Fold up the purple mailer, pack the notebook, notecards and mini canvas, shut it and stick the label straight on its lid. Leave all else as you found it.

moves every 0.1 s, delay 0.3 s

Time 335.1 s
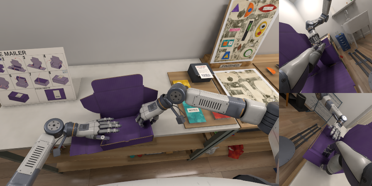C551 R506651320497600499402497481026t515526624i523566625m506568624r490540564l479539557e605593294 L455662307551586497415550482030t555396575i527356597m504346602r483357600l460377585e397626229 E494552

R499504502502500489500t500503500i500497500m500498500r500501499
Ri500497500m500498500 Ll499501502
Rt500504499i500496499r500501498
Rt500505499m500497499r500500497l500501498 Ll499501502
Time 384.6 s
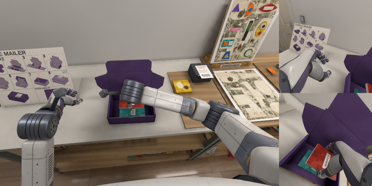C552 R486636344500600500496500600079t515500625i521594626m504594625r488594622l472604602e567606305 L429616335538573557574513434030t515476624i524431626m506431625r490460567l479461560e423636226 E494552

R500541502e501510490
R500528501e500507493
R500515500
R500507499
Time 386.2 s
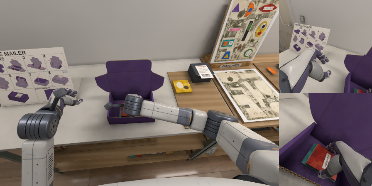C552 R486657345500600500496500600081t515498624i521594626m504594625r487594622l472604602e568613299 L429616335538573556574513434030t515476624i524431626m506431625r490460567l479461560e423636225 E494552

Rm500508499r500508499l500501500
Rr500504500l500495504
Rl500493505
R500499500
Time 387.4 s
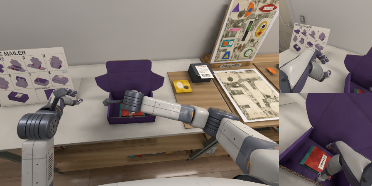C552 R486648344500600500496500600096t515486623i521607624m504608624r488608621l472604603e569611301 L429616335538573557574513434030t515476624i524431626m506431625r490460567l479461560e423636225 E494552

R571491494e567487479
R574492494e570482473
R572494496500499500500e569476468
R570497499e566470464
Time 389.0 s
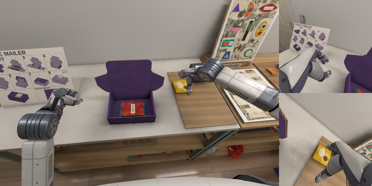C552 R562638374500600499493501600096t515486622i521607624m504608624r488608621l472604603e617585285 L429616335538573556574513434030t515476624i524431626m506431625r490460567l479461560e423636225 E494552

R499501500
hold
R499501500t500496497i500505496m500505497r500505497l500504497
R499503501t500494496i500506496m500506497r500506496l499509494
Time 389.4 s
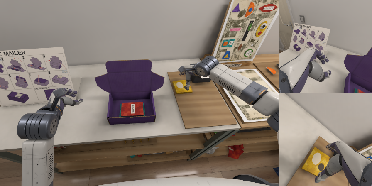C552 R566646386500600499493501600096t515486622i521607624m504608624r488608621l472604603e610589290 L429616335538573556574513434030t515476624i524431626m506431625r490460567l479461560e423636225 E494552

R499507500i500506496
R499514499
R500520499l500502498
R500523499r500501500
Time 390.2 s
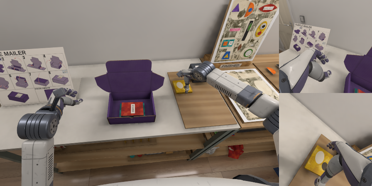C552 R565653386500600500493500600096t515480618i521614619m504614621r488614617l472612597e608592290 L429616335538573556574513434030t515476624i524431626m506431625r490460567l479461560e423636225 E494552

hold
R500500500
hold
Rt500504503i500496503m500494503r500494503l500494504
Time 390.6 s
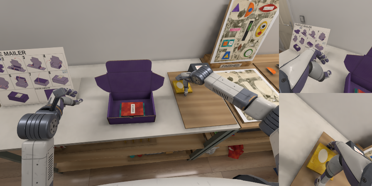C552 R565659385500600500493501600096t515480618i521614619m504614621r488615617l472612596e607594290 L429616335538573556574513434030t515476624i524431626m506431625r490460567l479461560e423636225 E494552

hold
Rt500505503i500495503m500494503r500495503l500495504
Rt500506503i500493504m500495502r500496502l500496503
Rt500506503i500494503m500495502r500496502
Rt500506502i500494502m500495501r500495501l500497502
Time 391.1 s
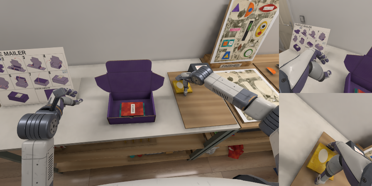C552 R565659385500600500493500600096t515483621i521611622m504610624r488610620l472607600e607594290 L429616335538573556574513434030t515476624i524431626m506431625r490460567l479461560e423636225 E494552

Rt500505501i501500500m500495500r500496500
Rt500499500i500501500m500495500r500495500
Ri500502499m500494500r500495500l500499501
Rm500494501r500499500
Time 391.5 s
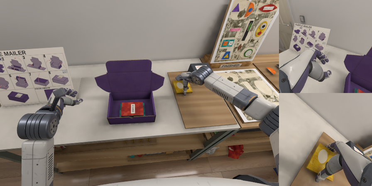C552 R565659386500600500493500600096t515488623i521605624m504606625r488605622l472604603e607594290 L429616335538573557574513434030t515476624i524431626m506431625r490460567l479461560e423636225 E494552

Rm500494501r500501500l500498501
Rm500494500l501496502
Rl500496502
Rt500507502i500497501m500499500r500499500l500498501
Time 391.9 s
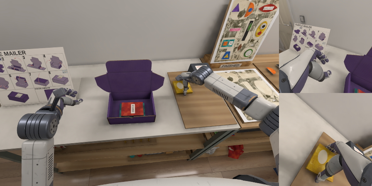C552 R565659386500600500493500600096t515486622i521605624m504602625r488602621l472602604e607594290 L429616335538573557574513434030t515476624i524431626m506431625r490460567l479461560e423636225 E494552

Rt500515504i500494502m500498501r500498501
Rt500523505i500490503m500495501r500497501
Rt500523505m500494501r500497501
Ri500490502m500493500r500498500
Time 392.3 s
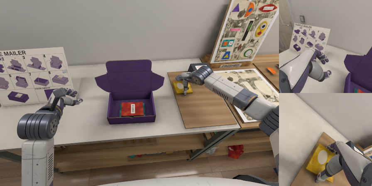C552 R565659386500600500493500600096t515486622i521603625m504600625r488603621l472596606e607594290 L429616335538573557574513434030t515476624i524431626m506431625r490460567l479461560e423636225 E494552

Rt500521504
hold
Rm500493501r500498500
R500501501
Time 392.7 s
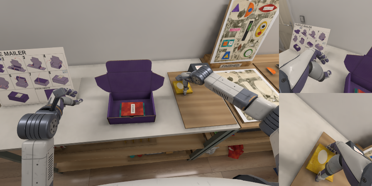C552 R565658385500600500493500600096t515488623i521603625m504601625r488601622l472597606e607594290 L429616335538573557574513434030t515476624i524431626m506431625r490460567l479461560e423636226 E494552

R500499501
R500491501m500492501r500497501
R500481501
R500474501
R499472496500499500500e510486499
R493468478500493500500
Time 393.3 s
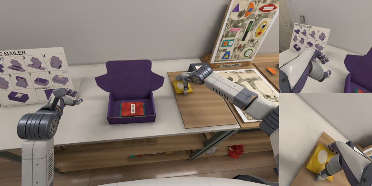C552 R565657385500600499493501600096t516489623i521602625m504601625r488601622l472597606e607594290 L429616335538573556574513434030t515476624i524431626m506431625r490460567l479461560e423636225 E494552

R488463457500487500500
R484469442500482500500
R482478436500479501500t499519504
R479487435499476501500
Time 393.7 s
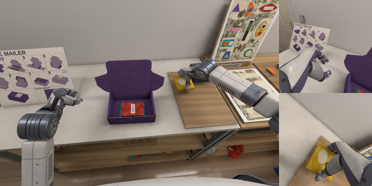C552 R565648384500600500491500600096t516489623i521602625m504601625r488601622l472597606e612588289 L429616335538573556574513434030t515476624i524431626m506431625r490460567l479461560e423636225 E494552

R474493437499474500500
R466496448499472500500
R455497460499469501500
R443497477499466501500e484511524
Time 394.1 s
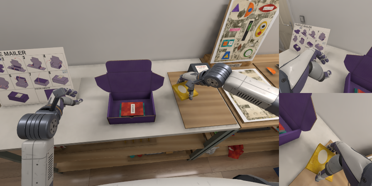C552 R556636357500600501461500592096t515489623i521602625m504601625r488601622l472597606e624580276 L429616335538573557574513434030t515476624i524431626m506431625r490460567l479461560e423636226 E494552

R434498489499465500500
R430500498499466500500
R429502501499467500500
R427503504500469501500
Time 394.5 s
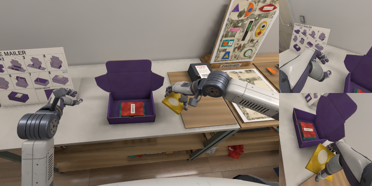C552 R538634340500600500426500567096t515488623i521602625m504601625r488601622l472597606e624580277 L429616335538573557574513434030t515476624i524431626m506431625r490460567l479461560e423636226 E494552

R430503505500472501500
R437504506500475501500
R448503505501479500500
R470502503501488500500
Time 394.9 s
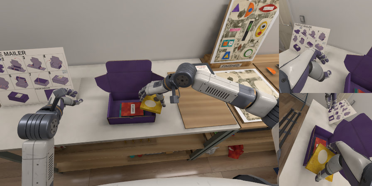C552 R509635340501600499403501525096t515488623i521602625m504601625r488601622l472597606e604589297 L429617335538573556574513434030t515476624i524431626m506431625r490460567l479461560e423636225 E494552

R490500500
hold
R501499500
R500503501
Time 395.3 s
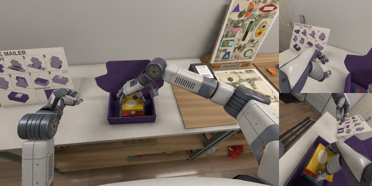C552 R488636342501600500400501496096t515488623i521602625m504601625r488601622l472597606e584593309 L429617335538573556574513434030t515476624i524431626m506431625r490460567l479461560e424636225 E494552

R499515501e500504498
R500528501t498519504e499508496
R501534501
R501533501
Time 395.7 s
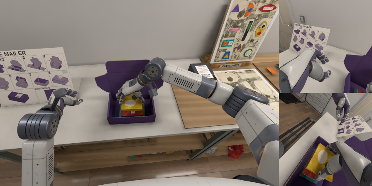C552 R487636343500600500400500496096t515488623i521602625m504601625r488601622l472597606e583593309 L429617335538573557574513434030t515476624i524431626m506431625r490460567l479461560e423636225 E494552

R500524501
R500513501
R500507500
R500506500
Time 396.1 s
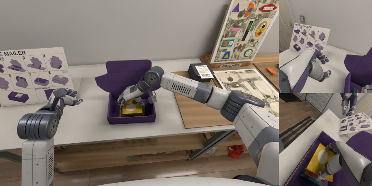C552 R488649343500600500400500496096t515488623i521602625m504601625r488601622l472597606e582597307 L429616335538573556574513434030t515476624i524431626m506431625r490460567l479461560e423636225 E494552

R500504500
R501503500500499500500
Rt500519504i499492502
hold
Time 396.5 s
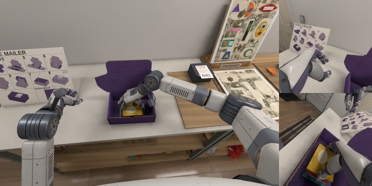C552 R488653343500600500400500496096t515488623i521602625m504601625r488601622l472597606e581599306 L429616335538573557574513434030t515476624i524431626m506431625r490460567l479461560e423636225 E494552

R500500501500500500500
hold
hold
hold
R500500500
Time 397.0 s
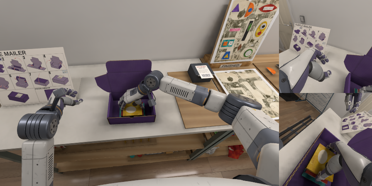C552 R488653344500600500400500495096t515489623i520602625m504601625r488601622l472597606e581599306 L429616335538573557574513434030t515476624i524431626m506431625r490460567l479461560e423636225 E494552

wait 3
Rt499517503i500492502
Rt499508502i500496501m500496500r500499500
Rt500499500i500501500m500501500r500501500
Rt500498499i500502499m500503500r500503500l500502499
Rt500495498i500504499m500505500r500505500l500504498
Rt500492495i500510495m500510497r500509497l500511494
Rt500492495i500512494m500508497l500511493
Rt500499499i500508496
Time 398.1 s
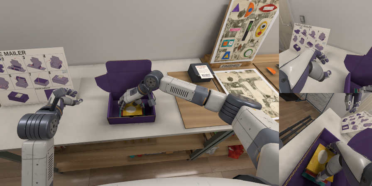C552 R487653344500600500400500495096t515487623i521604625m504602625r487602622l472597606e581599306 L429616335538573556574513434030t515476624i524431626m506431625r490460567l479461560e423636225 E494552

Ri501502498r500502499
Rt498504502i501500499l499502499
Rt500502501
Ri500503498
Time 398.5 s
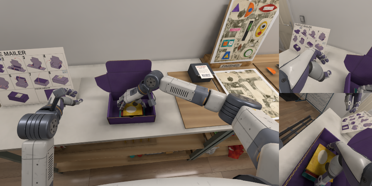C552 R488653344500600500400500495096t515479618i520610622m504611623r487611619l473606601e581599306 L429616335538573556574513434030t515476624i524431626m506431625r490460567l479461560e423636225 E494552

Rl499503498
R500497499i500504498
R500493498
R501485497
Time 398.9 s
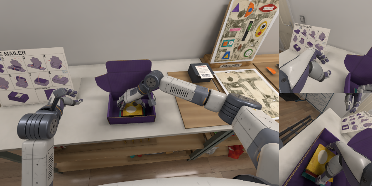C552 R488653344500600500400500495096t514483620i521607624m504611622r487612619l472607600e581599306 L429616335538573556574513434030t515476624i524431626m506431625r490460567l479461560e423636225 E494552

R501477496
R500472496
R500470497
R502468497504511505500
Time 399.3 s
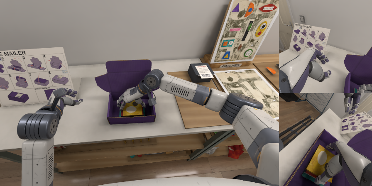C552 R488650343500600500400500495096t515483620i521607624m504611622r487612619l472609599e582598306 L429616335538573556574513434030t515476624i524431626m506431625r490460567l479461560e423636225 E494552

R506463496511527513500
R508460494515536519500
R507458494516537520500
R504459498516536519500e506535466
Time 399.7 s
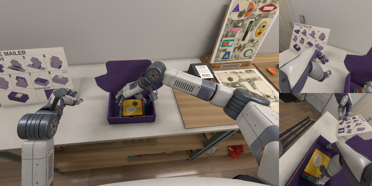C552 R488638342498600503400498501096t515483620i521607624m504611622r487612619l471609599e586594307 L429617335538573556574513434030t515476624i524431626m506431625r490460567l479461560e424636225 E494552

R500456505516538519500e485545469
R498452511517540520500
R496446517518541521500
R496448519516539520500
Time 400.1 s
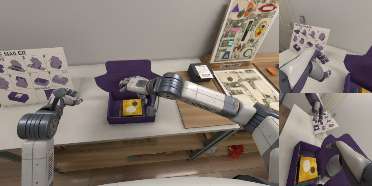C552 R489622341482595527413472541096t515483620i521607624m504611622r487612619l471609599e596602294 L429616335538573557574513434030t515476624i524431626m506431625r490460567l479461560e423636226 E494552

R497464514511528514500
R498481508506516507500e469509501
R499494504
R500499502501502500500
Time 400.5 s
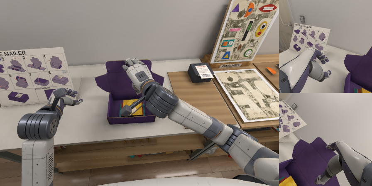C552 R489598348482576563465436568096t515483620i521607624m504612622r487612619l471609599e577620286 L429616335538573556574513434030t515476624i524431626m506431625r490460567l479461560e423636225 E494552

hold
hold
hold
hold
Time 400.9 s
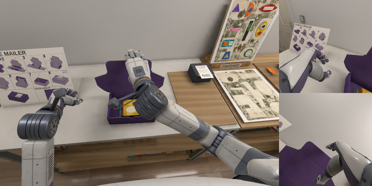C552 R489593350486571569479430568096t515483620i521607624m504612622r487612619l471609599e569622287 L429617335538573556574513434030t515476624i524431626m506431625r490460567l479461560e423636225 E494552

R499500500
R499500500
hold
hold
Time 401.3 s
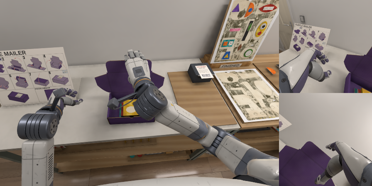C552 R489593350487571569479430568096t515483620i521607624m504612622r487612619l471609599e569622287 L429616335538573557574513434030t515476624i524431626m506431625r490460567l479461560e423636225 E494552

Li500499500
Lt500505501i500492501m500496501r500501501
Lt500517502i499480502m500486502r500501516l501503507
Lt500528501i498473501m499477503r498482545l500497530
Lt500530498i497475498m498473501r496452553l496469547
Lt500521497i498482496m498478499r498438537l492438536
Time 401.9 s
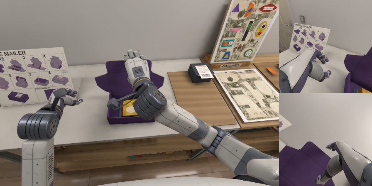C552 R488593350487571569479430568096t515483620i521607624m504612622r487612619l471609599e569622287 L429616335538573556574513434032t515477624i524429626m506430625r490460567l479461560e423636225 E494552

Lm499485497r500449512l491438512
Lr501476500l496462495
Lr500490498
Ll501496498
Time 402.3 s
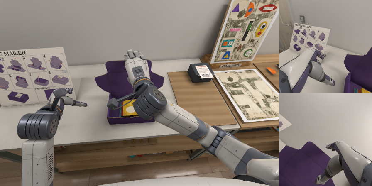C552 R488593350487571569479430568096t515483620i521607624m504612622r487612619l471609599e569622287 L429616335538573556574513434092t515508624i521401626m504401627r487420623l476434608e423636225 E494552

hold
hold
hold
hold
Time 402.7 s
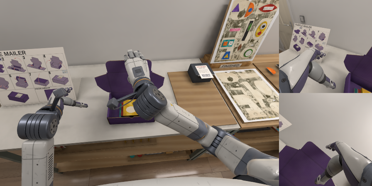C552 R488593350487571569479430568096t515483620i521607624m504612622r487612619l471609599e569622287 L429616335538573556574513434096t515512623i521397625m504394625r488395622l471397603e423636225 E494552

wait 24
R499500511500503500500t500511504i500487502m500489503r500489503l501487508 Lt500484501i500511500m500513500r500512500l501509504
R498499523500507500500
R498499527500509500500t500510503i500489501m500490502r500490502 Lt500485501i500511500m500513500r500512500l500507504
R498499524501508500500t500506501i500490499m500488500r500487500l500493503 Lt500488500i500510499m500512500r500512500l500507503
R499499517501506500500t500504500i500490499m500487500r500488500l500492503 Lt500487500i500512500m500512500r500512500l500517503
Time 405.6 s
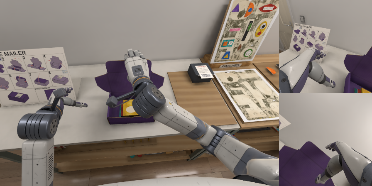C552 R488593353489571569481430569096t515487622i521600626m504606624r487606620l472603603e568622287 L429616335538573557574513434088t515504624i521403626m504401625r487400622l472401605e423636226 E494552

R500499511i500489500m500487500r500488500l500493503 Lt500487500i500512500m500512500r500512500l500518502
R500499505500502500500t500511500i500487500m500487500r500488500l500485502 Lt500489500i500513500m500512500r500512500l500514500
Rt500513500i500493500m500488500r500488500l500486501 Lt500491500i500512500m500512500r500512500l500509500
Rt500513500i500495500m500489500r500489500 Lt500499500i500502500m500501500r500507500l500502500
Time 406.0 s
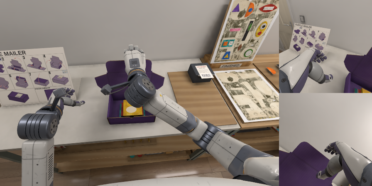C552 R488593362496571571488430570077t515496624i521586625m504591625r487591621l472592608e561621290 L429617335538573556574513434056t515487624i521417625m504416625r487415622l472416609e423636225 E494552

R500500500t500512500i500497500m500495500r500495500l500499499 Lt501486497i500507499m500503499r500506500l500503500
Rt500501500i501500500m500501500r500496500l500500499 Lt500499500i500501500m500501500
R500501501t500509500i500494500m500498500 Lt501486497i500510498m500506499
R500506502499500500500t500504500i500499500l500499500e503499501 Lt500503501i500500501m500503501
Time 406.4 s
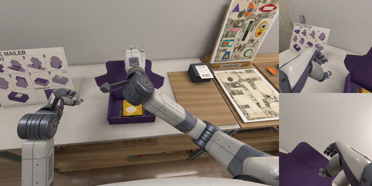C552 R488593363497571571488430570054t515508624i521577625m504578625r487578622l472577610e560621291 L429616335538573556574513434036t515478625i521428625m504427625r487427622l472427609e423636225 E494552

R500512504498500500500t500505500 Lt501493499i500504500m500501500
R500516505497500500500t500506499i500498500 Lt499507502i500497501m500501501
R500518505497500500500t501518497i500491499m500496500 Li500498500
R499518505497500500500t500505500i500498500m500499500
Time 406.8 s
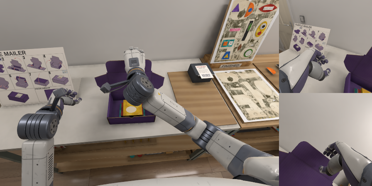C552 R488594364497571570488430571042t515517624i521573625m504575625r488575622l472577609e561621291 L429616335538573556574513434024t515470623i521433625m504430625r487430622l472428609e423636225 E494552

R499518505497500500500t499496501i500503500m500501500 Lt500502500
R500516504501500500500
R500514502505500500500i500504500
R501511499510500500500t500498500
